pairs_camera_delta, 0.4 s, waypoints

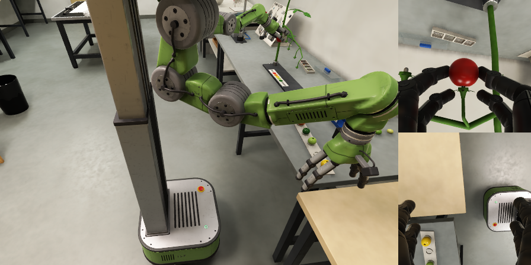R 344 125 603, 1 77 63, -100 4 -4, 126, tips 18 -74 147, 18 74 147, -18 74 147, -18 -74 147. L 508 -600 1425, 76 24 61, -39 -58 72, 31, tips 18 22 146, 18 -25 146, -18 -21 147, -18 26 147. Base. Camera 1456, -1 -77 -63

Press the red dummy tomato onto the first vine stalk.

R: position x=+0 y=+0 z=+0 index index_x=+0 index_y=+0 index_z=+0 middle middle_x=+0 middle_y=+0 middle_z=+0 ring ring_x=+0 ring_y=+0 ring_z=+0 | L: position x=+1 y=-3 z=-2 rotation rx=+0.1 ry=+0.0 rz=-0.1 grip=-15 thumb thumb_x=+0 thumb_y=-32 thumb_z=-15 index index_x=+0 index_y=+45 index_z=-24 middle middle_x=+0 middle_y=+0 middle_z=+0 ring ring_x=+0 ring_y=+0 ring_z=+0 | base forward=+0 left=+0 turn_left=+0.0
